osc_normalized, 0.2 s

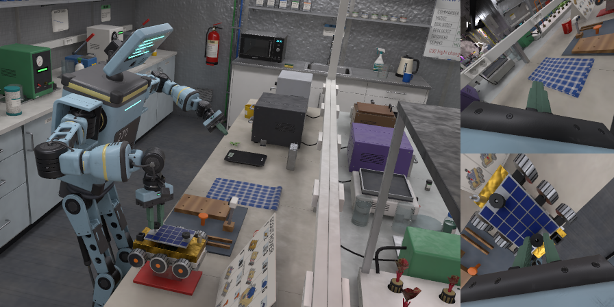R 423 -537 198, 9 -8 -99, -56 -83 1, 24. L 448 386 211, 73 -61 -31, -63 -43 -64, 0. Base. Camera 843 -1728 953, -16 92 -37, 98 20 9

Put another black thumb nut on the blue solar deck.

[-0.013, 0.009, -0.006, -0.005, -0.006, 0.000, 0.75, 0.000, 0.000, 0.000, 0.000, 0.000, 0.000, 1.00, 0.000, 0.000, 0.000]
